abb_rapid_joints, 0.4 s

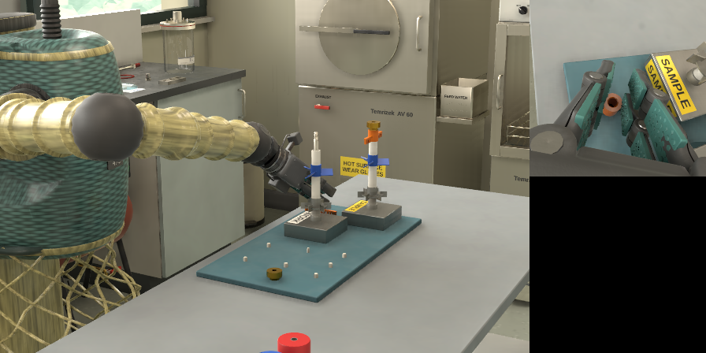R joints 102 33 72 125 46 38 61, 650 142 60, 43 65 -62, 84 -55 0, 19. Torso joints 494. Camera 1335 -1635 627, -41 87 -27, 91 42 -1
MoveAbsJ [102.3,32.7,71.9,125.1,46.5,37.8,61.4], vmax, fine, tool0;
g_MoveTo 19.4;
Set_torso [494.2];

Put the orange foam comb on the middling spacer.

MoveAbsJ [104.3,32.0,74.8,126.9,46.6,45.8,68.7], vmax, fine, tool0;
g_MoveTo 0.1;
